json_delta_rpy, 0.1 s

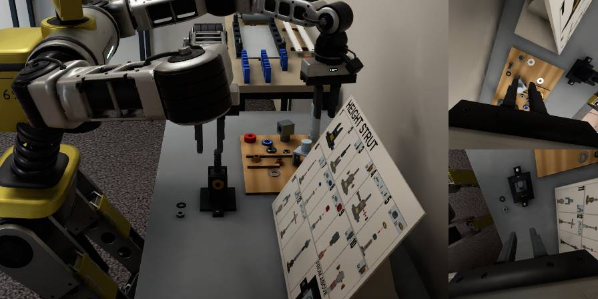R 307 -99 188, 0 0 -100, 100 -1 0, 28. L 562 59 186, -1 0 -100, -99 -17 1, 22. Base. Camera 308 -1038 669, 3 89 -46, 100 -3 0

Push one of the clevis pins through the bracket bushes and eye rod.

{"right": {"position": {"x": -0.3, "y": 1.5, "z": -4.9}}, "left": {"position": {"x": 14.8, "y": 4.6, "z": -15.3}, "rotation": {"roll": 0.1, "pitch": -0.1, "yaw": 0.6}}}
